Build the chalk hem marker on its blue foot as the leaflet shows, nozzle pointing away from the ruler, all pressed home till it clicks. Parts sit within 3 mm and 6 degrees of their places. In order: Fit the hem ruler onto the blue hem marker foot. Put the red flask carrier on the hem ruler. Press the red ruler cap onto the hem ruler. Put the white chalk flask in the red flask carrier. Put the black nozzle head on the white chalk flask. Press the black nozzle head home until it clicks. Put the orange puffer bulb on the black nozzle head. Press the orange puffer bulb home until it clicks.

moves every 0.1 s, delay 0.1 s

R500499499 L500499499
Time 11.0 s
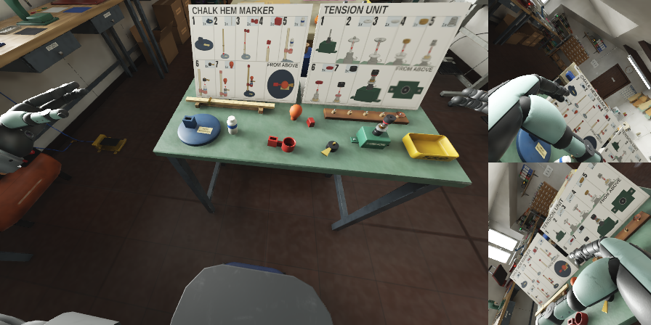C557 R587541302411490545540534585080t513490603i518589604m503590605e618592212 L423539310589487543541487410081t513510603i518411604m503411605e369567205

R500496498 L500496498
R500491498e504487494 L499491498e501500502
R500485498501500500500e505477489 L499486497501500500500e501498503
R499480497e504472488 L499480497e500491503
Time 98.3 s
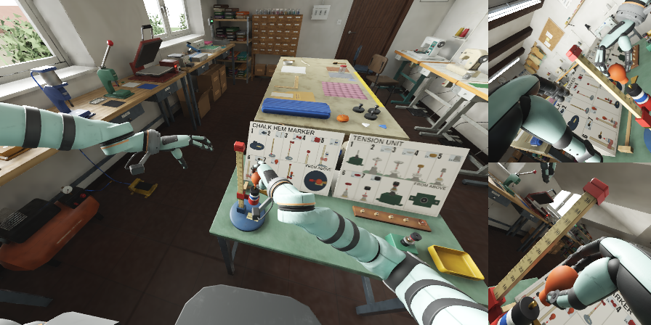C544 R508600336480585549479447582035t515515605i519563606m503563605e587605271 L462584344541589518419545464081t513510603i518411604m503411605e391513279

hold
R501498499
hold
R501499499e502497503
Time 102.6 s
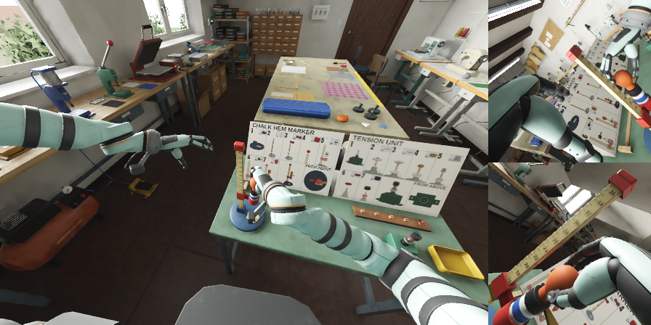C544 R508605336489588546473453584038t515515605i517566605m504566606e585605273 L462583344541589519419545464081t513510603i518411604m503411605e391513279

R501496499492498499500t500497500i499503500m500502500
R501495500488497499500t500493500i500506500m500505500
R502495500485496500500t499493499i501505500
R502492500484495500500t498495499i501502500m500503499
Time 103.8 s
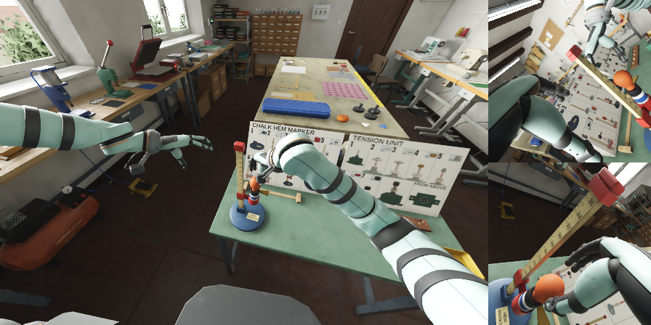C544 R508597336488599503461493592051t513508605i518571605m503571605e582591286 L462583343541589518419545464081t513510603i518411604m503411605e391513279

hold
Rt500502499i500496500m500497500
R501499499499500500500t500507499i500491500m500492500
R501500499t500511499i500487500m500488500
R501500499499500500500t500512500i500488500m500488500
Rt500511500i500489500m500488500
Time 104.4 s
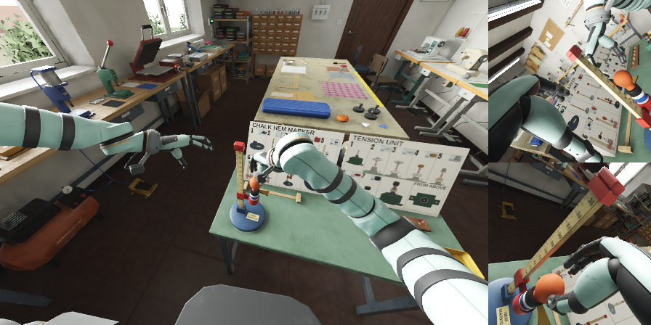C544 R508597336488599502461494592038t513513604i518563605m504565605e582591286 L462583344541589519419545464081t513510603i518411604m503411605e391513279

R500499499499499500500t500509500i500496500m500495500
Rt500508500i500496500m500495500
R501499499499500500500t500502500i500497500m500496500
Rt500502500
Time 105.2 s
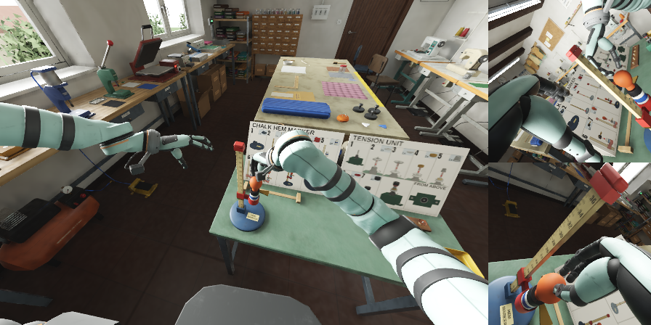C544 R508597337488599499460497592009t513528603i518550605m504551604e581590287 L462583343541589518419545464081t513510603i518411604m503411605e391513279

Rt499494502i501504502m500502501
R501499499t500503500i500498500m500499500
R501500498500499500500t501510497i500494498m500497499
R501501498t500497502i500502501m500502501
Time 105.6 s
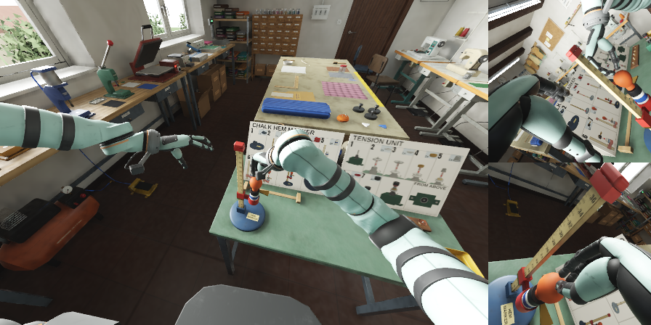C544 R508598337488599498460498592006t513531603i518549605m504550605e581590287 L462583343541589518419545464081t513510603i518411604m503411605e391513279

R500503499500500500500t499494502i500504501
R500504499
R501505498
R501507498m500504502
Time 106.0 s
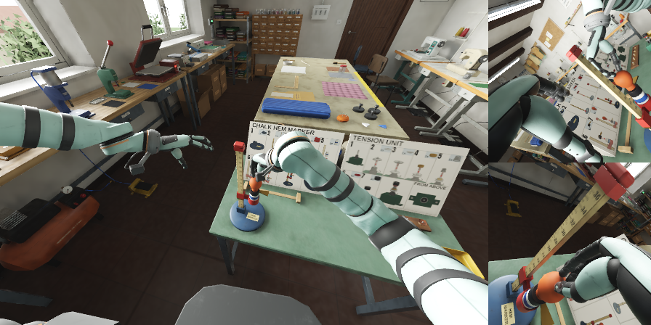C544 R508599337488599497460498592007t513529604i518550605m504548604e581591287 L462583344541589519419545464081t513510603i518411604m503411605e391513279

R500508499t500499500
R500510499m500506504
R500511499m499507504
Rm499508505
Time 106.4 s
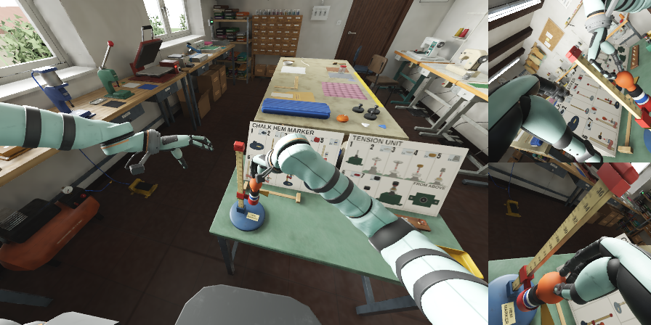C544 R508600337488599498460497592009t512527604i518551605m504547602e581592287 L462583344541589519418545464081t513510603i518411604m503411605e391514280

Rm499509505
R499510500m499510506
Rt501500500m499511506
Rm499512507
R500507500t501494500i500506500m500520506
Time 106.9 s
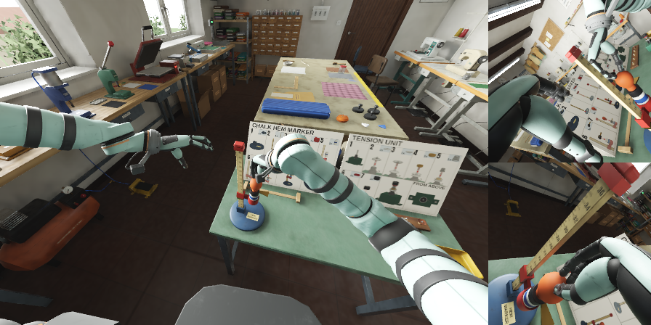C544 R508600337488599498460497592009t512527604i518551605m503547602e581592287 L462583344541589519418545464081t513510603i518411604m503411605e391514281

R500503500t501486500i500512500m500528505
R500498499t501478499i500517500m500536503
R500494499t500482499i500517500m500537501
R500490498500502501500t500490500m500510498
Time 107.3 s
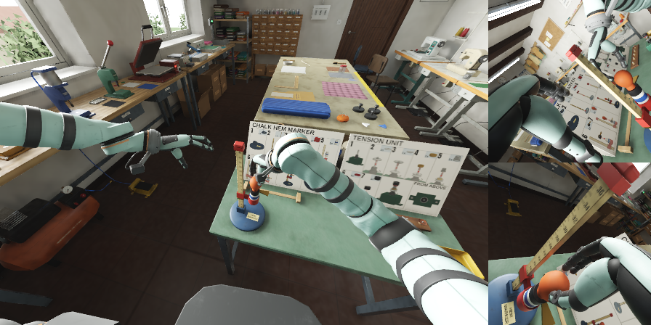C544 R508600337488599497460498592044t513513604i518564605m503575607e581591286 L462584344541589518418545464081t513510603i518411604m503411605e391513280

R501494497499504504500m500494499
R502498498499507507500m500488500
R503500499499511509500
R503500499498512510500m500496500
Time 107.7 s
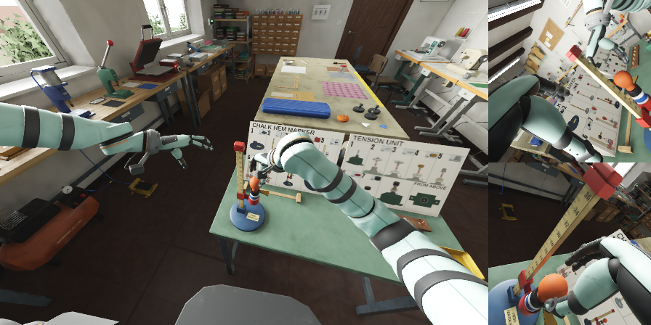C544 R508598337481598497468496595054t513506604i518572605m503575605e582591286 L462583343541589519419545464081t513510603i518411604m503411605e391513279

R502500499498513510500
R502500499498513510500
R502501499498513511500
R501500499498513511500
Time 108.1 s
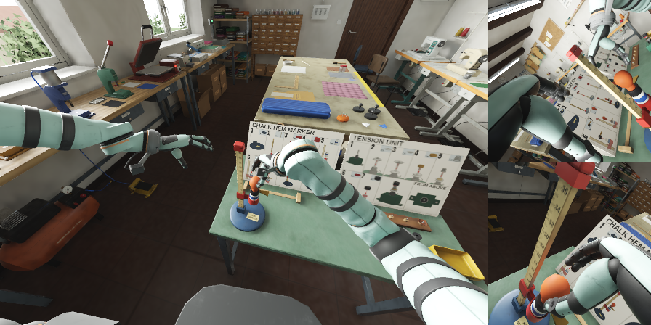C544 R508598337465594499488496599053t513506604i518572605m504572605e582596282 L462583343541589518419545464081t513510603i518411604m503411605e391513279

R502500498498512510500
R502501498498510508500
R502502499499508506500
R501506499499506504500
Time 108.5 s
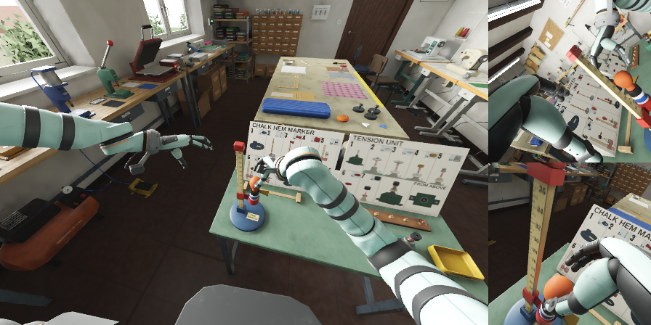C544 R508599337453588503506499600053t513506604i518572605m504572605e581601278 L462583344541589519419545464081t513510603i518411604m503411605e391513279

R500510499
R501512499500500501500
R501511498
R501507498
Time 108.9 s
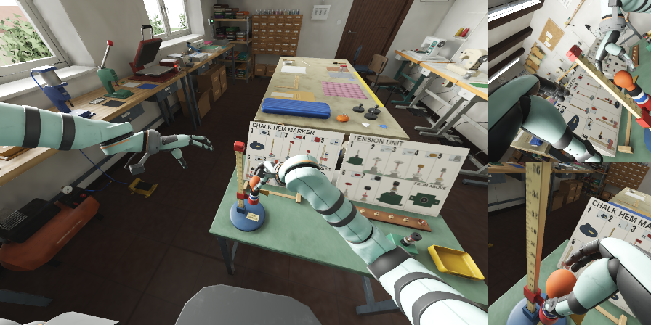C544 R508604337450587504509500600053t513506604i518572605m504572605e581604275 L462583344541589518419545464081t513510603i518411604m503411605e391513279

R501502499
R501500499
hold
hold
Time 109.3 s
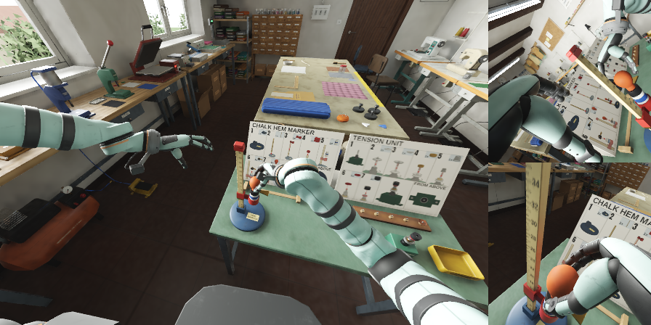C544 R508606337450587504509500600053t513506604i518572605m504572605e581605274 L462583344541589519419545464081t513510603i518411604m503411605e391513279

Rt501511500i500492500m500492500
hold
hold
hold
Rt500506500i500496500
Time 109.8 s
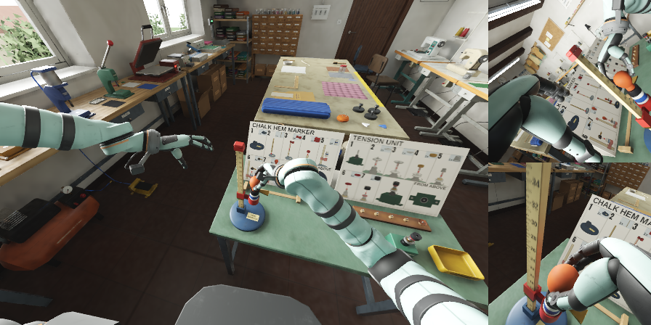C544 R508606337450587504509500600038t514515605i518566605m504565605e581605274 L462583344541589519419545464081t513510603i518411604m503411605e391513279

Rt501507500i500495500
Ri500493500m500498500
Ri500492499m500498499
Ri500491499m500497499
Ri500491498
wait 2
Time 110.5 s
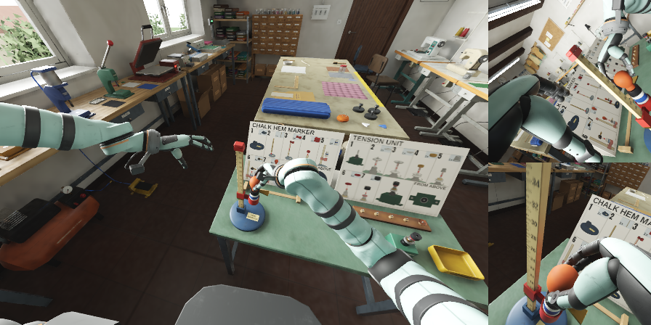C544 R508606337450587504509500600037t514514605i518564606m504564605e581605274 L462583344541589518419545464081t513510603i518411604m503411605e391513279

R501497499
R501495499
R501495499
R500496498
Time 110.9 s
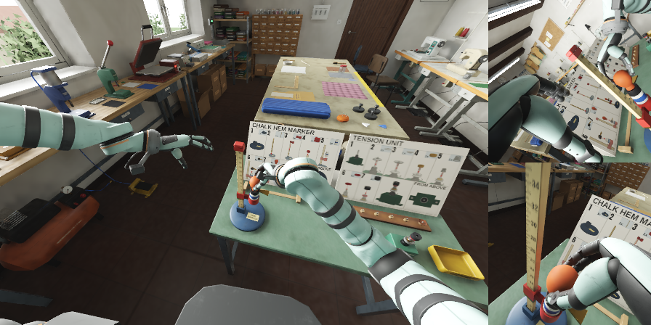C544 R508605337450587504509500600037t514514605i518563605m504563605e581605274 L462583344541589518419545464081t513510603i518411604m503411605e391513279

R500497498
hold
R501498499
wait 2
R502499499500500501500
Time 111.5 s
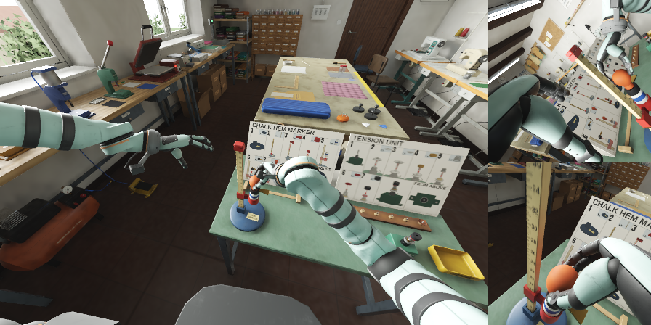C544 R508604337450587504509500600037t514513605i518563605m504563605e581605275 L462583344541589518419545464081t513510603i518411604m503411605e391513279

R503501500499499503500
R504501501498499503500
R504501501498499503500
R502501500
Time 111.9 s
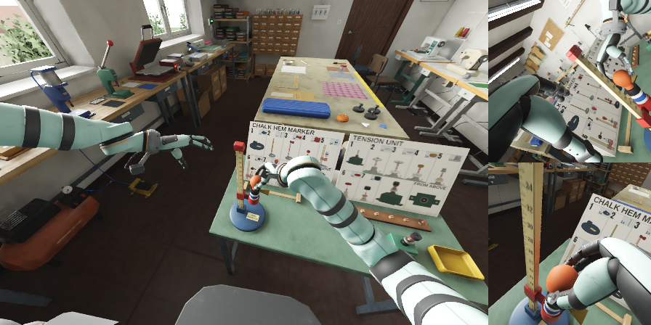C544 R509605338447585502508503600037t514513605i518563605m504563605e582605274 L462583344541589519419545464081t513510603i518411604m503411605e391513279

R501501499
hold
hold
Rt500506499i500501500m500501500
Rt500502500
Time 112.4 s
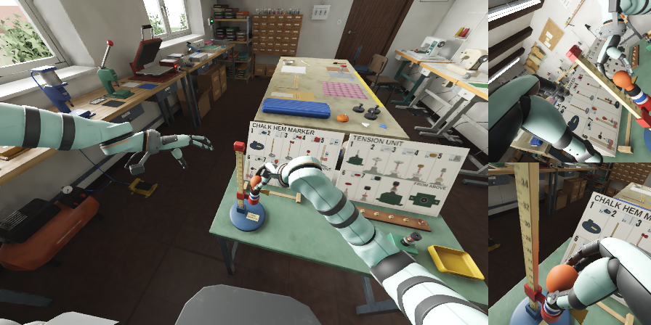C544 R509606338446584501507503600037t514513605i518563605m504563605e583605273 L462583344541589519419545464081t513510603i518411604m503411605e391513279

Rt500499500
Rt500498500i500499500m500501500
Rt500497500i500501500
Rt500497500i500502500m500503500
Rt500494500i500505500m500506500
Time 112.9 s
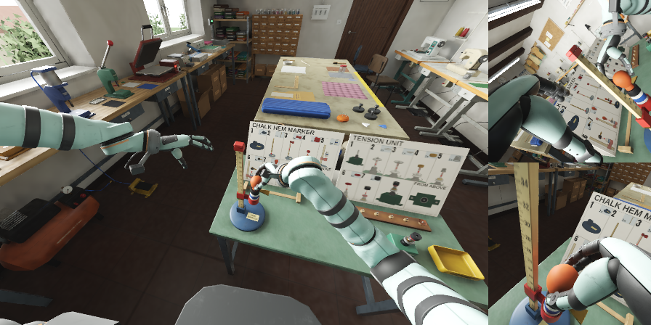C544 R509606338446584501507503600040t515512605i518565605m504565605e582605273 L462583344541589518419545464081t513510603i518411604m503411605e391513279

Rt499490499i500510500m500511500
Ri500509500
Rt499494499
Ri499503500
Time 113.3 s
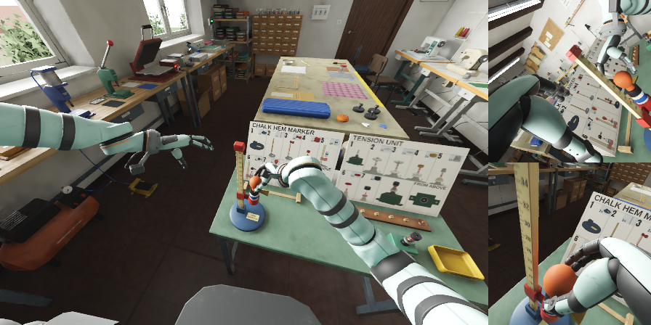C544 R509606338446584501507503600057t514504605i518574605m503574605e582605273 L462583344541589518419545464081t513510603i518411604m503411605e391513279

Rt499500500
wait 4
R502498498
R509492498
R519485497
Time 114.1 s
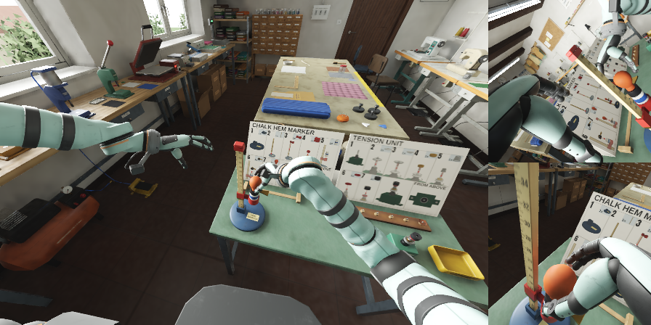C544 R509606338446584501507503600062t513502605i517577605m503576605e583605273 L462583344541589518419545464081t513510603i518411604m503411605e391513279

R527480497
R531476496
R530476496
R526479497
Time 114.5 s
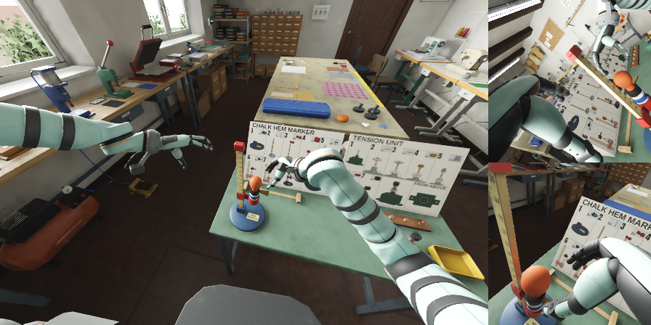C544 R520598337446584502507503600062t513502605i517577605m503576605e591601273 L462583344541589518419545464081t513510603i518411604m503411605e391513279

R519484498
R513489498
R507494498
hold
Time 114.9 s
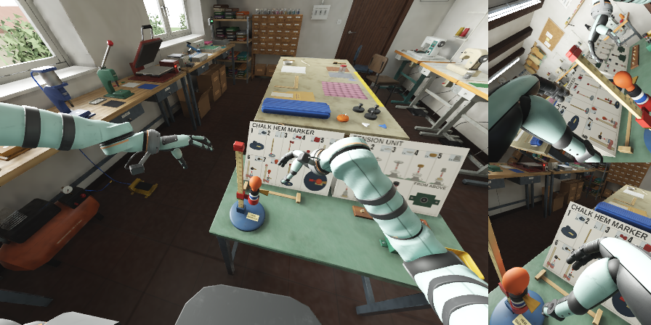C544 R528591336446584501507503600062t513502605i517577605m503576605e597597272 L462583344541589519419545464081t513510603i518411604m503411605e391513279

hold
hold
hold
hold
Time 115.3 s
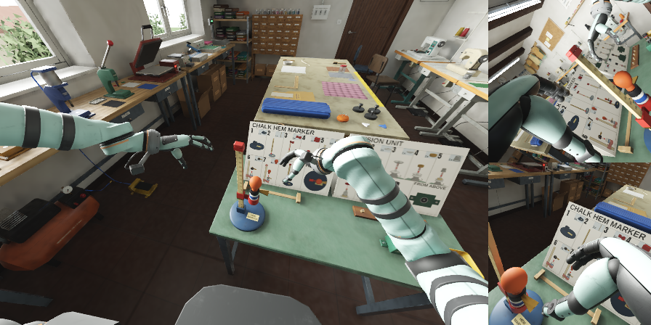C544 R529591336446584501507503600062t513502605i517577605m503576605e598597272 L462583344541589518419545464081t513510603i518411604m503411605e391513279

hold
hold
hold
hold
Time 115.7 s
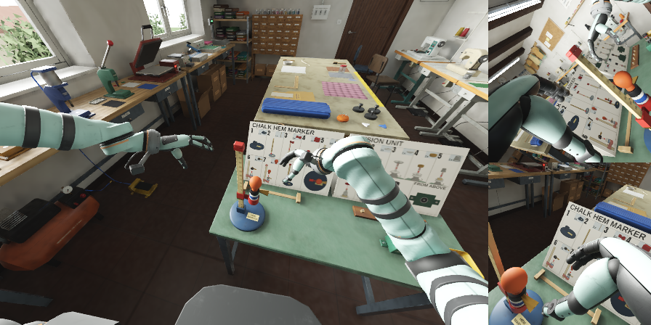C544 R529591336446584501507503600062t513502605i517577605m503576605e598597272 L462583344541589519418545464081t513510603i518411604m503411605e391513279

done
